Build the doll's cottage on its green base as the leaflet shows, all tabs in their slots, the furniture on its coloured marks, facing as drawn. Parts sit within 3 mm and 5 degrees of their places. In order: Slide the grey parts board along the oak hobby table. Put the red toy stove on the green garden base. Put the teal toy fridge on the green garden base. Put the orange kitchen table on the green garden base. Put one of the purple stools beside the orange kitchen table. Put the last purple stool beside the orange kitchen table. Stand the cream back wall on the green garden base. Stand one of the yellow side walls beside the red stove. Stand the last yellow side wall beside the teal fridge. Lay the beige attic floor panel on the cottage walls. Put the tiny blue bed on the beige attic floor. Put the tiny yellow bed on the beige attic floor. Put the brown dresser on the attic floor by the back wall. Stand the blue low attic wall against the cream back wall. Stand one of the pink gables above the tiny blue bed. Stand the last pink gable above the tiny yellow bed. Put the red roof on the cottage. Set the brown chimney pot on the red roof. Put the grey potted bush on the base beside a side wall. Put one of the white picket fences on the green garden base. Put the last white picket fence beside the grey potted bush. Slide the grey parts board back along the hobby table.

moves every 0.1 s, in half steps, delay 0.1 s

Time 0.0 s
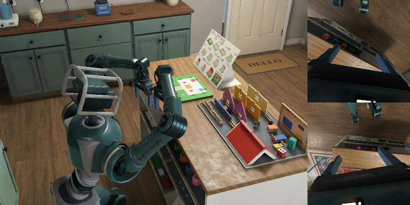C533 R507726578500600500442500581110e513688504 L481749643500600500442500581110e414707676

hold
R500498500 L500498500
R500490500e500490500 L500490500e500490500
R500478500e500478500 L500478500e500478500
R500468500e500466500 L500468500e500466500
R500460500e500460500 L500460500e500460500
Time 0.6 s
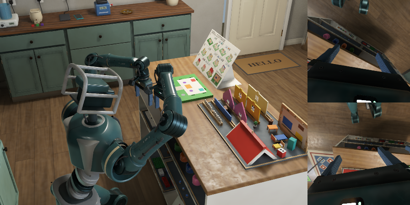C533 R507722578500600500442500581110e513684504 L481746644500600500442500581110e414703676

R500452500e498456501 L500452500e500456500
R500446500e499456503 L500446500e501454497
R500452500e499458503 L500452500e501456497
R500458500e500458500 L500456500e500458500
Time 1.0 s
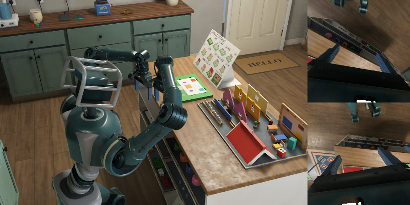C533 R507711578500600500442500581110e513675505 L481734644500600500442500581110e414693676

R500458500e500458500 L500460500e500458500
R500460500e500458500 L500460500e500458500
R500460500e500458500 L500460500e500460500
R500460500e500458500 L500460500e501460502
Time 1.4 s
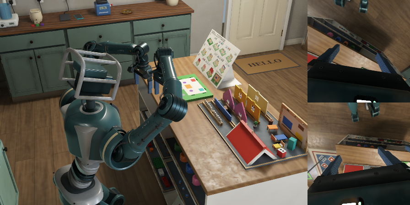C533 R507702578500600500442500581110e513666505 L481726643500600500442500581110e414685676

R500458500e500458500 L500458500e500458500
R500460500e502458499 L500460500e500458500
R500458500e500458500 L500458500e500458500
R500456500e500458500 L500458500e500458500
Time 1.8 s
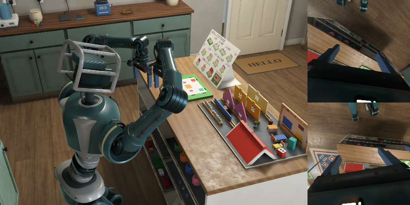C533 R507694578500600500442500581110e513657505 L481718643500600500442500581110e415676676

R500456500e500458500 L500456500e500458500
R500458500e500458500 L500456500e500456500
R500460500e500458500 L500458500e500458500
R500458500e500458500 L500458500e500458500
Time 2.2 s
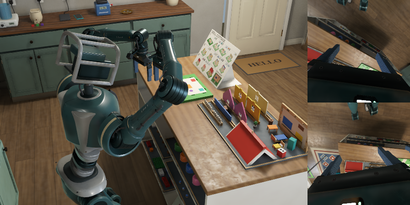C533 R507685578500600500442500581110e513648505 L481709643500600500442500581110e414667676

R500458500e500458500 L500460500e500458500
R500458500e500458500 L500460500e500458500
R500460500e500458500 L500458500e500458500
R500462500e502458499 L500460500e500460500
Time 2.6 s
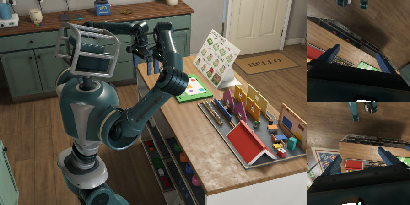C533 R507676578500600500442500581110e513639505 L481700643500600500442500581110e414658676

R500468500e501460497 L500468500e501462502
R500476500e503468497 L500478500e499468503
R500488500e501482497 L500488500
R500496500
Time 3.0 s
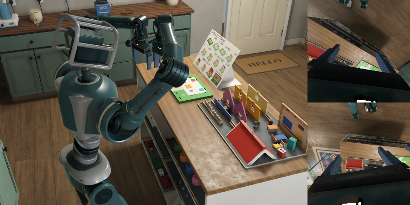C533 R507670578500600500442500581110e513632504 L481694643500600500442500581110e414651676

hold
hold
hold
hold
B501500497
